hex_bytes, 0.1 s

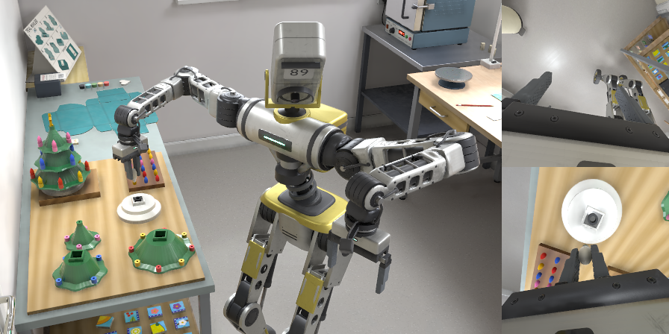R -381 1012 1651, 0 100 0, -62 0 -79, 21. L 222 837 962, 0 100 0, -74 0 67, 110. Base. Camera 1942, 0 51 86, 100 0 0

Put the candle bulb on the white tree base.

86B84D85A7FE7FF7B6FFF800800800800800800000800800800
